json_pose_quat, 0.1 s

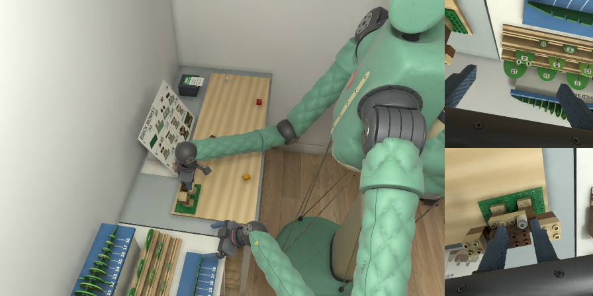R 684 153 932, 0 0 -100, -9 100 0, 32. L 533 393 951, 77 0 -64, 0 100 0, 110. Base. Camera 358 891 2112, 16 -62 -77, -97 -23 -1
{"right": {"position": [0.684, 0.153, 0.932], "rotation": [0.001, -0.045, 0.999, 0.000], "gripper": 0.032}, "left": {"position": [0.533, 0.393, 0.951], "rotation": [0.422, 0.001, 0.906, -0.001], "gripper": 0.110}, "base": [0.000, 0.000, 0.000]}

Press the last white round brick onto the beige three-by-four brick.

{"right": {"position": [0.685, 0.121, 0.968], "rotation": [0.000, -0.045, 0.999, 0.000]}, "left": {"position": [0.533, 0.393, 0.950]}}
